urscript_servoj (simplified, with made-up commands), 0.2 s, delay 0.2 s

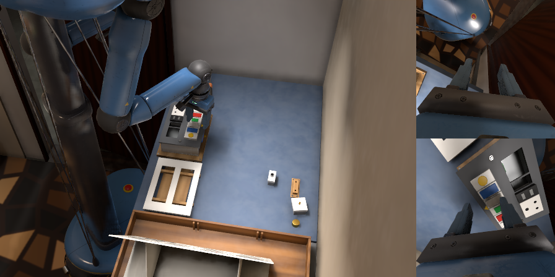R joints -3 -28 124 1 -98 -19, 249 -204 934, -4 1 -100, -38 92 3, 56. L joints 3 -36 130 0 -94 -24, 215 223 948, 0 0 -100, 36 93 0, 53. Torso joints 833. Base. Camera -441 -1192 2214, 39 53 -75, 80 -60 0
right: servoj([-0.0518, -0.4961, 2.1576, 0.0124, -1.7033, -0.3391])
right: rq_move(104)
left: servoj([0.0489, -0.6276, 2.2658, -0.0013, -1.6424, -0.4169])
left: rq_move(112)
set_torso([0.833])
set_base([0.000, 0.000, 0.0000])

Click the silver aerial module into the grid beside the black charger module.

right: servoj([0.3124, -0.3448, 2.0646, -0.0233, -1.7854, -0.3556])
